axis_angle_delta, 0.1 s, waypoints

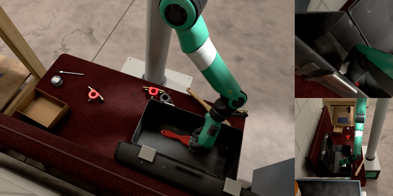R 242 307 30, 0 -33 -94, 100 0 0, 27, tips 21 27 153, 22 92 154, 8 56 78. Camera 543 188 844, -46 -15 -88, -36 93 2

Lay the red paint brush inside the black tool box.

position: 0.0 0.0 -0.6; rotation: 0.99 0.17 0.02 0.3; gripper: 1.1; thumb: 0.2 2.0 -0.4; index: 0.3 -2.0 -0.4; middle: 0.0 0.0 0.0
